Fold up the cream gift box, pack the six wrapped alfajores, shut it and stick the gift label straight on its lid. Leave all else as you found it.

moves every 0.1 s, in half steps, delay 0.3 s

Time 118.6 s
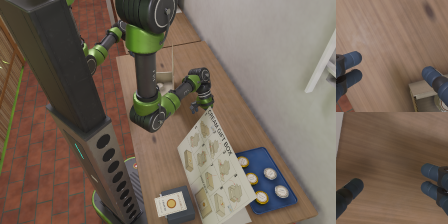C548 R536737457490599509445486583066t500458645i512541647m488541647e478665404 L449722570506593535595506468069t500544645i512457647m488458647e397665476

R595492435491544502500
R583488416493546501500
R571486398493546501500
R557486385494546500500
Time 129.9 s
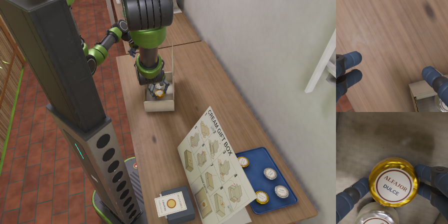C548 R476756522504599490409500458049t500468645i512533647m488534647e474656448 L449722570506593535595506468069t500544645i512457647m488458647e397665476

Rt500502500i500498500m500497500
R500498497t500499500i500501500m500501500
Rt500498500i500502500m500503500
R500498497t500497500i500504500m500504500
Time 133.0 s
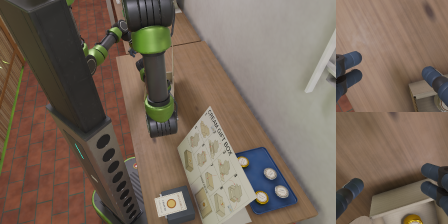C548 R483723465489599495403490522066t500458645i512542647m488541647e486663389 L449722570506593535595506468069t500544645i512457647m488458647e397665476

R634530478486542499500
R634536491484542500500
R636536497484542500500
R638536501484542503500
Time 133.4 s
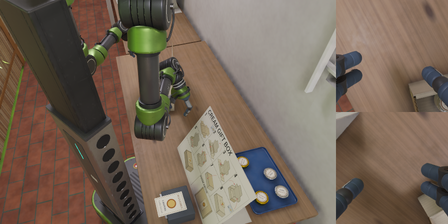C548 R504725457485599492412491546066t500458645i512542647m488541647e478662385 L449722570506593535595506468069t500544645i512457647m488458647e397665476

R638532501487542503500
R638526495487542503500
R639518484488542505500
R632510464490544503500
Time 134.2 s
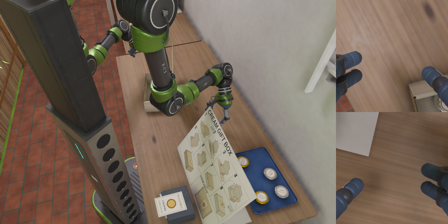C548 R550735452473596488447496585066t500458645i512542647m488541647e491664416 L449722570506593535595506468069t500544645i512457647m488458647e397665476

R564494375496542498500
R554498370496542498500
R550500368496542498500
R546502366496542498500
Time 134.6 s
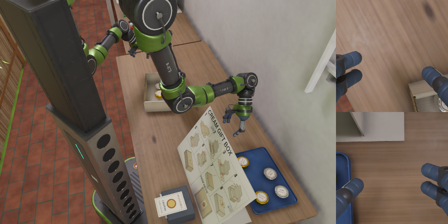C548 R566734434469595494472497596066t500458645i512542647m488541647e501663418 L449722570506593535595506468069t500544645i512457647m488458647e397665475

R538504373496540498500
R526502410496528498500
R511500454
R503498485
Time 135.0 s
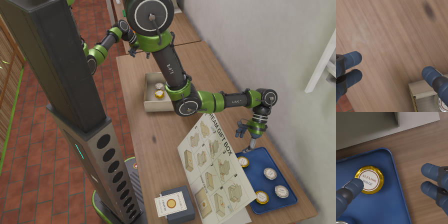C548 R575735408468595502501499600066t500458645i512542647m488541647e509661412 L449722570506593535595506468069t500544645i512457647m488458647e397665476

hold
hold
hold
hold
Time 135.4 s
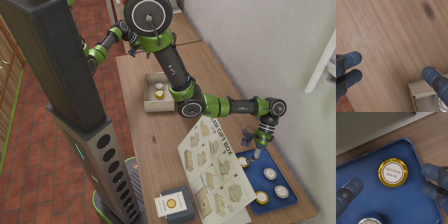C548 R576735402469595502507500600066t500458645i512542647m488541647e511660411 L449722570506593535595506468069t500544645i512457647m488458647e397665476

R497498500
hold
hold
R498498501
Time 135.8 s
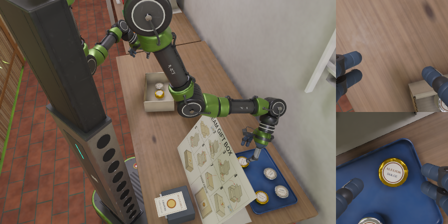C548 R576735402469595502507500600066t500458645i512542647m488541647e511660411 L449722570506593535595506468069t500544645i512457647m488458647e397665476

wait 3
R496538498
R495576497
R495594497
R496586498
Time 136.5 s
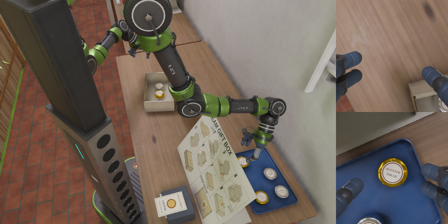C548 R576735403469595502506500600066t500458645i512542647m488541647e512660411 L449722570506593535595506468069t500544645i512457647m488458647e397665476

R497570500
R497554500
R497532500
R497514500
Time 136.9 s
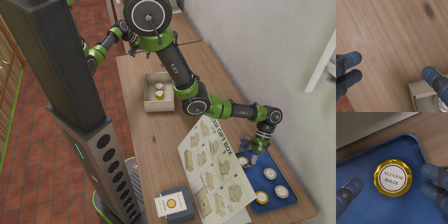C548 R575749402468595502507500600066t500458645i512542647m488541647e517658411 L449722570506593535595506468069t500544645i512457647m488458647e397665476

hold
hold
R499500498
hold
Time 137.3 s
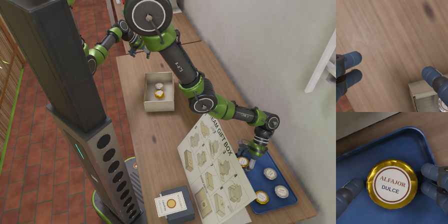C548 R575756403469595502507500600066t500458645i512542647m488541647e522656412 L449722570506593535595506468069t500544645i512457647m488458647e397665476

hold
Rt500504500i500496500m500496500
Rt500511500i500488500m500489500
Rt500504500i500497500m500497500
R497500500500500500500t500507499i500495499m500493499
Rt500512497i500491498m500489498
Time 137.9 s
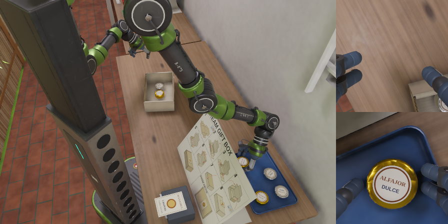C548 R575756403469595502506500600063t500460646i512540647m488541647e522656412 L449722570506593535595506468069t500544645i512457647m488458647e397665476

hold
R499492498t500510498i500491499m500490499
R499456498
R498416504500498500500
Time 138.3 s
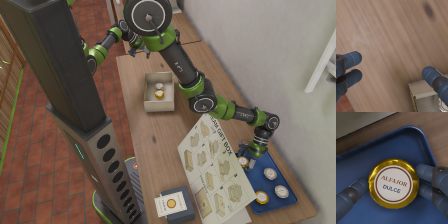C548 R575756403469595502506500600050t500467645i512534646m488535646e522656412 L449722570506593535595506468069t500544645i512457647m488458647e397665476

R489398528500490500500
R477402556501480502500
R463424589501468502500
R456446611501460504500
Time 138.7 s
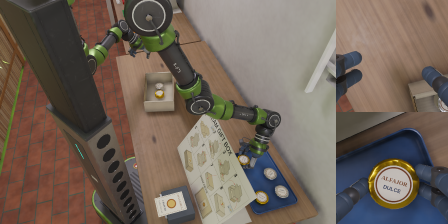C548 R576750403469595502506500600049t500467645i512533647m488534646e517658411 L449722570506593535595506468069t500544645i512457647m488458647e397665476

R450466627501456504500
R449478631501454504500
R443486630501454504500
R436492625501454504500
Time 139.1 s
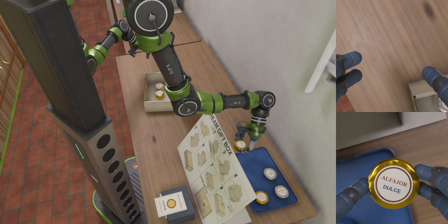C548 R570736418469595496487500599049t500467645i512533647m488534646e504662415 L449722570506593535595506468069t500544645i512457647m488458647e397665476

R421496614501452504500
R405496602503452503500
R389492579504452502500
R376484555507454499500
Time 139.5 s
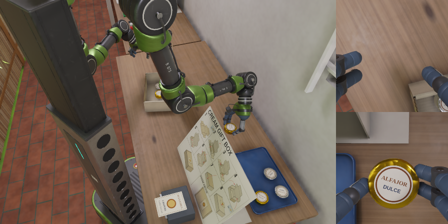C548 R563733438469594488463500593049t500467645i512533647m488534646e500663419 L449722570506593535595506468069t500544645i512457647m488458647e397665476

R367476532510454499500
R363468515512454498500
R362464502514456498500
R363462496514456498500
